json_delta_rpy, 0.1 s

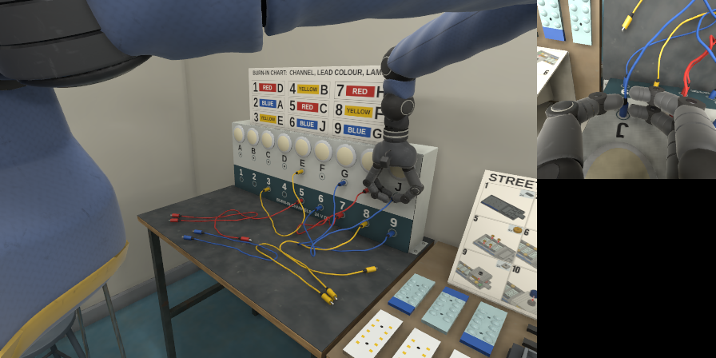R 725 -559 165, 11 -6 -99, 38 92 -1, 7, tips 0 -16 158, 15 13 159, -15 15 160. Base. Camera -148 -495 511, 89 30 -33, 32 -95 -1

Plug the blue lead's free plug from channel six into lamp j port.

{"arm": {"grip": 0.13, "index": {"index_x": 0.0, "index_y": -1.2, "index_z": -0.3}}}
